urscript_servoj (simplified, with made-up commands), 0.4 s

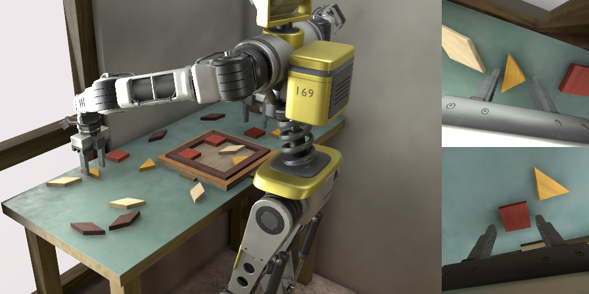R joints 88 80 -124 125 -113 61 -31, 287 -328 50, 0 0 -100, -99 13 0, 70. L joints 77 23 -105 54 -88 66 -148, 556 196 24, 0 0 -100, -2 -100 0, 54. Torso joints 464. Base. Camera -510 1144 782, 48 -75 -45, -84 -54 1
right: servoj([1.5300, 1.3962, -2.1617, 2.1877, -1.9728, 1.0722, -0.5412])
right: rq_move(92)
left: servoj([1.3391, 0.4039, -1.8375, 0.9504, -1.5418, 1.1585, -2.5908])
left: rq_move(130)
set_torso([0.464])
set_base([0.000, 0.000, 0.0000])

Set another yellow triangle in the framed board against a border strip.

left: rq_move(255)
